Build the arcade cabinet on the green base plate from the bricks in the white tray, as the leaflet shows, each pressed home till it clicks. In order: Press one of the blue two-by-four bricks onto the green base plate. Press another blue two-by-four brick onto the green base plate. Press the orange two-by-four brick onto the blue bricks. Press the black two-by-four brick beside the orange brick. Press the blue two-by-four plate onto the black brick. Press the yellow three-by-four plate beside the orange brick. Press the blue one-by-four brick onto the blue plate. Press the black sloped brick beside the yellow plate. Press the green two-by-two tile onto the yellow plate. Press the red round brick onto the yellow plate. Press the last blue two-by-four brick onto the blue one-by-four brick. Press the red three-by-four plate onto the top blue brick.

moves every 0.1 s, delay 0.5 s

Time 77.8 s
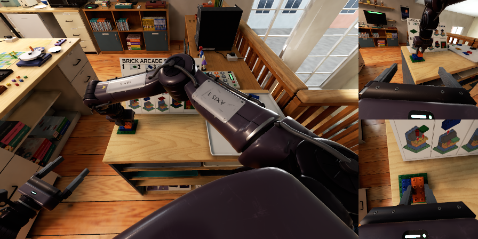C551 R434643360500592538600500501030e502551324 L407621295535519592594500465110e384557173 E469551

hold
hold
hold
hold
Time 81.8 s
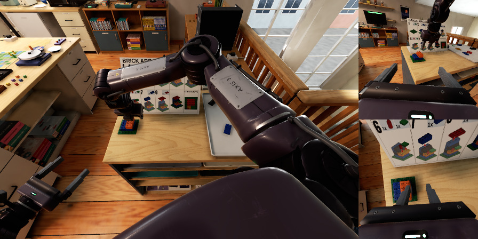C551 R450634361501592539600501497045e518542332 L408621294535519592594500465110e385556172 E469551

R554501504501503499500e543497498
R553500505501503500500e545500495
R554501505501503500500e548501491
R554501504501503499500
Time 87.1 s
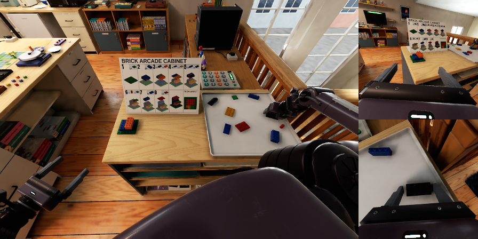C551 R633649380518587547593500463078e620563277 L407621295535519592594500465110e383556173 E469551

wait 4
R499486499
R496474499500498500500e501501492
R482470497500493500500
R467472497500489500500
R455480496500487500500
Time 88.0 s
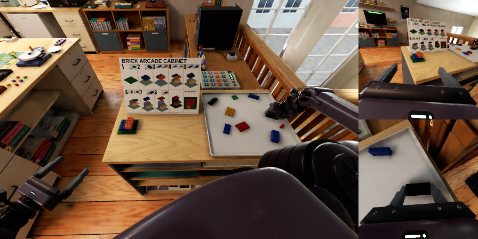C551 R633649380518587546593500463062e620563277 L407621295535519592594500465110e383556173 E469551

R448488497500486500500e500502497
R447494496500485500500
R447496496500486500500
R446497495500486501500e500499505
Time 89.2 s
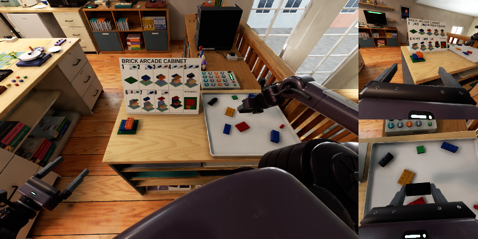C551 R584634376495587550600500510062e620562276 L407621295535519592594500465110e383557173 E469551

R446497494500486501500
R446497494500486500500
R447497494500486500500
R447497494500486501500
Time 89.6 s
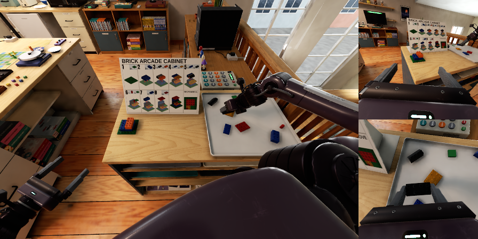C551 R559633374484587548595500532062e619560285 L407621295535519592594500465110e383557173 E469551

R447497494500486501500
R447497494501486500500e469486535
R447497494501486500500
R448496495500486500500
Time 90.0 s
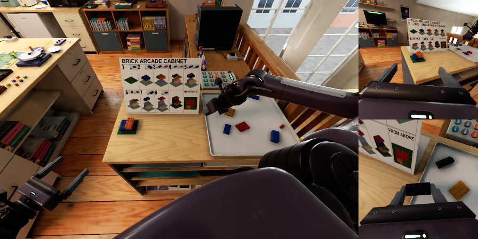C551 R536632372475587543586500551062e613555300 L407621295535519592594500465110e383556173 E469551

R448498493500486500500
R447497494500486501500
R447497493500485501500e458492524
R448496494500485500500e456491521
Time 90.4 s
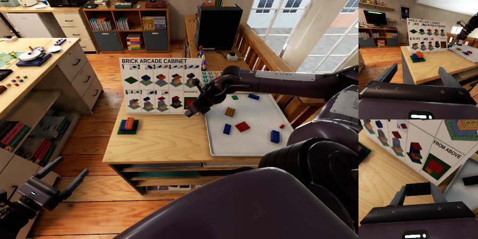C551 R512632369466587536573500569062e602549315 L407621294535519592594500465110e384556172 E469551

R448496494500486500500e455494518
R448497493500486501500e454497515
R448497493500486501500
R449497494500486500500
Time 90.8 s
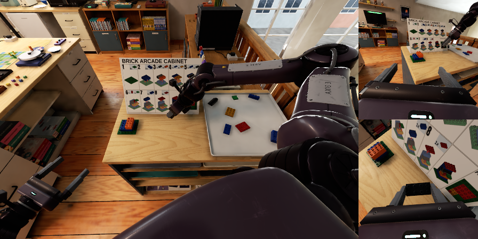C551 R488631366459587528556500583062e585545328 L407621294535519592594500465110e384556172 E469551

R449497494501486500500
R450499493501486501500
R451501494500487501500
R457505495500488500500
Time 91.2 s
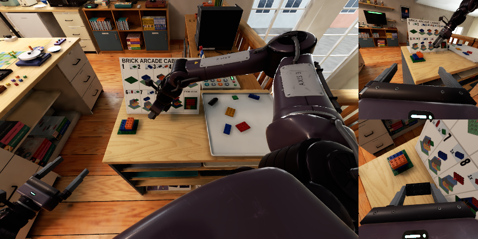C551 R465630363453587518536500593062e566542336 L407621294535519592594500465110e384556172 E469551

R466509495500490500500
R480512497500494501500
R493513499501497501500
R500508500
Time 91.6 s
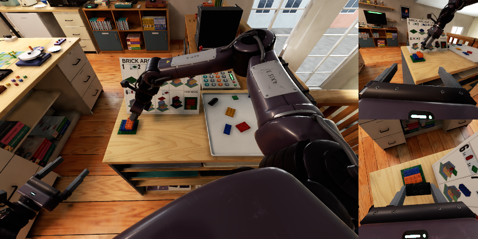C551 R442629360451587508515500599062e545543338 L407621294535519592594500465110e384556172 E469551

R502502499
R502499499500500500500
hold
R501499500
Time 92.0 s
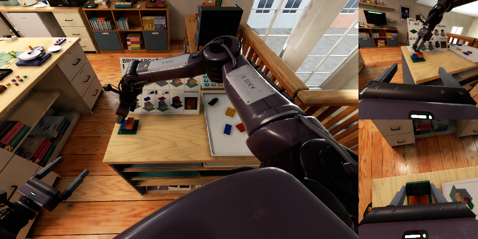C551 R426633358450587500500500600062e529546336 L407621294535519592594500465110e385556172 E469551

hold
hold
hold
hold
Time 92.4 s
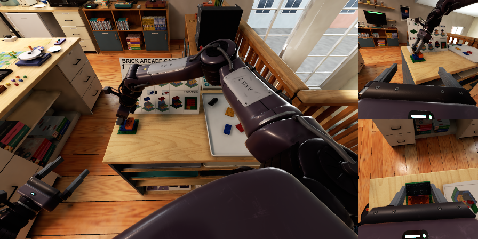C551 R425636358450587500499500600062e528548336 L407621294535519592594500465110e384556172 E469551

hold
R503499500
hold
hold
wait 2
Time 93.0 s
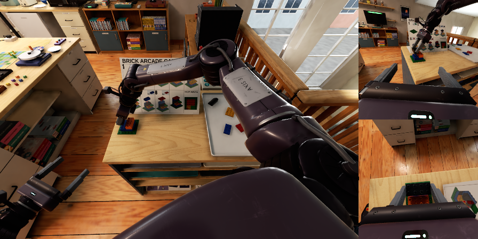C551 R425636358450587500499500600062e528548336 L407621294535519592594500465110e384556172 E469551

hold
R502499500
hold
hold
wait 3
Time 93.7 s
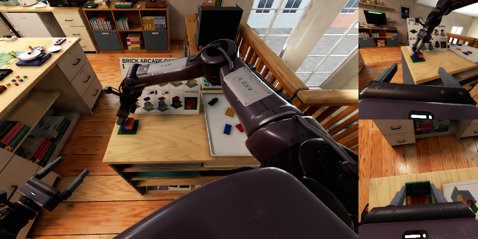C551 R426636359450587500499500600062e528548336 L407621294535519592594500465110e385556172 E469551

hold
R502501497
R502504495500499500500
R502507496
R501509498
R502511499
R503510499
R503507500
R502504500
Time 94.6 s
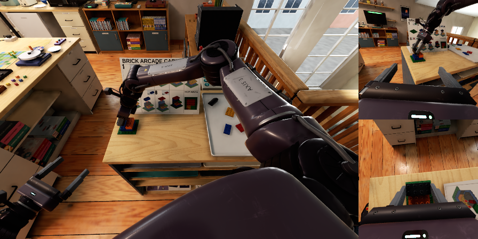C551 R426637358450587499498500600062e528548336 L407621294535519592594500465110e384556172 E469551

R502502499
R502502499
R502506500
R503509499500500499500
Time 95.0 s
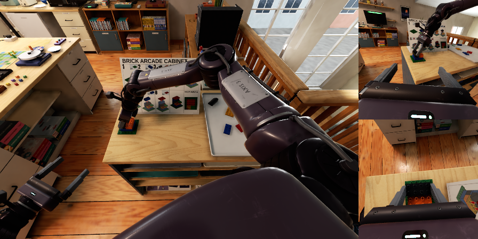C551 R426642357450587499498500600062e528550336 L407621294535519592594500465110e385556172 E469551

R504514499500500498500
R504517499499500497500
R505517499
hold
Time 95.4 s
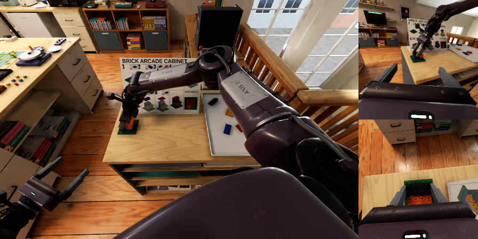C551 R426643358450587499498500600062e527551336 L407621294535519592594500465110e384556172 E469551

R505515499500500497500
hold
hold
R503508499500500499500
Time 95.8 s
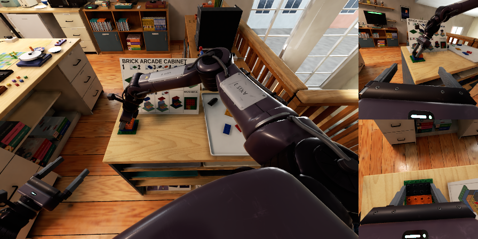C551 R426644359450586499498500600062e526553336 L407621295535519592594500465110e384557174 E469551

R502502499500500500511
R501500499
hold
hold
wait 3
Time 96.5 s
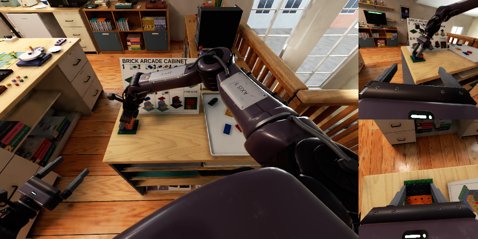C551 R426644358450586499498500600062e527552336 L407621295535519592594500465110e384557173 E469551

hold
R503487500
R507476499500501500505e507484502
R522475499500502500500
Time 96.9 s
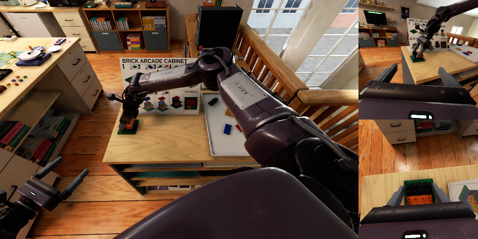C551 R426644357450587499498500600073e527552336 L407621294535519592594500465110e385556172 E469551

R538482498500503500500
R548489499500504500500
R552495499499504499500
R552500498499504499500
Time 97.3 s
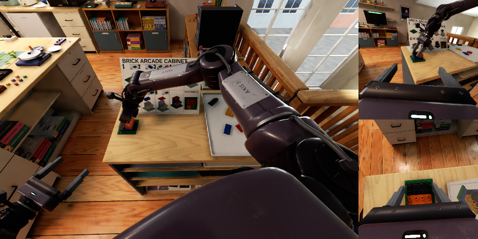C551 R427640357450586499499500600073e528551336 L407621294535519592594500465110e385556172 E469551

R551502498500504500500
R553503498500504499500
R553502498500504499500e542498489
R552501498500504499500
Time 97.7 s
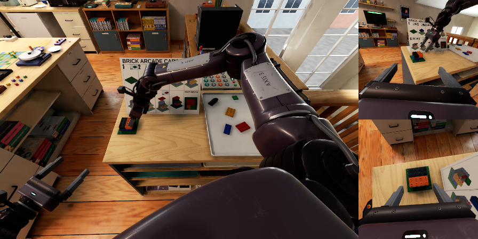C551 R444634357450587502504500600078e544544338 L407621294535519592594500465110e384556172 E469551

R552502498499504499500
R553502499499504499500
R552502499500504500500
R552502498500504499500
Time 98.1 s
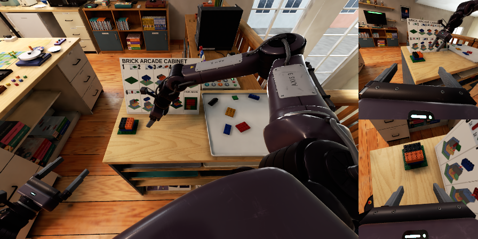C551 R466634357451587505510500599078e565544336 L407621294535519592594500465110e384556172 E469551

R552502498500505499500
R552502498500505499500
R552502498499504499500
R552501498499504499500
